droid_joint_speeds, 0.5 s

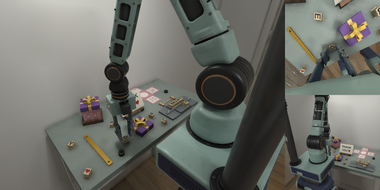R joints -8 28 11 137 -18 16 -131, 334 95 872, -1 -1 -100, -25 -97 1, 35. Torso joints 403. Base. Camera -98 383 1358, 63 -58 -51, -69 -73 -3

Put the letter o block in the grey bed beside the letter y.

[-0.06, 0.10, -0.07, -0.01, -0.05, -0.10, 0.05, 0.75, 0.000, 0.000, 0.000, 0.000]
